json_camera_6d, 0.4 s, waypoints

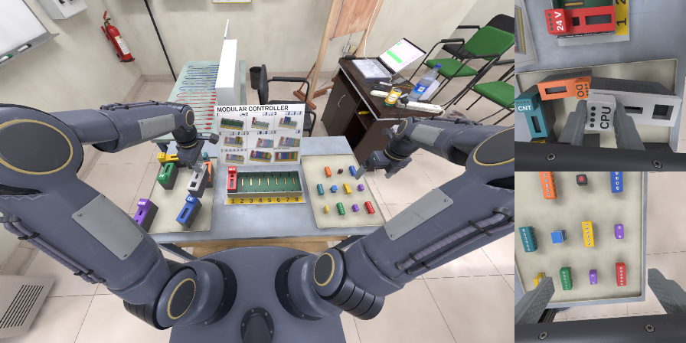R 448 16 663, 0 58 81, 100 -3 2, 110. L -221 -23 654, -1 58 81, -14 81 -58, 29. Base. Head -2 54. Camera 729, 0 -58 -81
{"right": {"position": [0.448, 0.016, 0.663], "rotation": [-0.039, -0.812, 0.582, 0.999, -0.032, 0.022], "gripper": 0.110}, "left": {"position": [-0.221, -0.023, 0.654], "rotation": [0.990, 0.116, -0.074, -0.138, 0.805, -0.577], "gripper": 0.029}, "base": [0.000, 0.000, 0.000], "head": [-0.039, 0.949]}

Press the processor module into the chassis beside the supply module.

{"right": {"position": [0.448, 0.016, 0.663], "rotation": [-0.039, -0.812, 0.582, 0.999, -0.032, 0.022], "gripper": 0.110}, "left": {"position": [-0.071, -0.072, 0.698], "rotation": [1.000, -0.022, 0.017, 0.028, 0.814, -0.581], "gripper": 0.000}, "base": [0.000, 0.000, 0.000], "head": [-0.038, 0.949]}
